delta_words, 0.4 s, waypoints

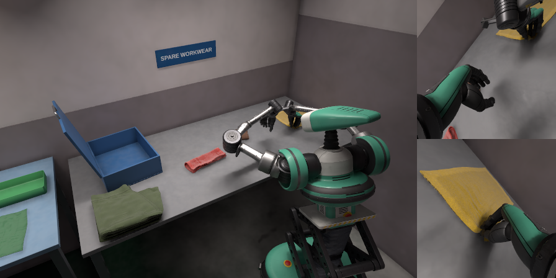R 544 985 1648, 3 100 3, 71 -5 70, 0, tips 16 38 125, 22 51 126, 5 51 125, -13 47 122, -27 48 109. L 337 871 1437, 0 100 0, 11 0 -99, 36, tips 15 -21 124, 21 -72 126, 4 -72 125, -12 -73 122, -28 -75 109. Base. Camera 1003, -2 55 84, 100 4 0

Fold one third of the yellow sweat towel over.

R right 5 up 10 near 16 tipaway 1 ccw 3 tipright 2t504536482i497479491m500490495r500500500l500500500 L right 0 tipnear 1 open 1t500500500i500500500m500500499r500501500l500500500 B500500500
